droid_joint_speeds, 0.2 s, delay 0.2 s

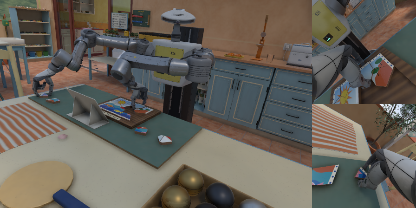R joints 80 70 -93 98 53 -63 93, 745 -412 27, 2 -1 -100, 84 -54 2, 26, tips 14 22 134, 16 80 135, 6 47 80, -11 44 71. L joints 84 40 -72 101 130 -101 -105, 492 82 38, -7 0 -100, 99 -11 -7, 34, tips 12 -11 134, 16 -75 135, 7 -48 68, -11 -47 60. Torso joints 528. Base. Camera 1250 690 444, -77 -52 -37, -58 81 8

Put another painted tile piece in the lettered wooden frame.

[0.00, 0.00, 0.00, 0.00, 0.00, 0.00, 0.00, 0.76, 0.000, 0.000, 0.000, 0.000, 0.000, 0.000, 0.000, 0.000, 0.000, 0.000, 0.000, 0.000, -0.02, 0.02, 0.00, 0.03, -0.01, 0.03, 0.01, 0.81, 0.000, 0.009, 0.004, 0.000, 0.000, 0.000, 0.000, 0.000, 0.008, 0.000, 0.005, 0.007, 0.000, 0.000, 0.000, 0.00]
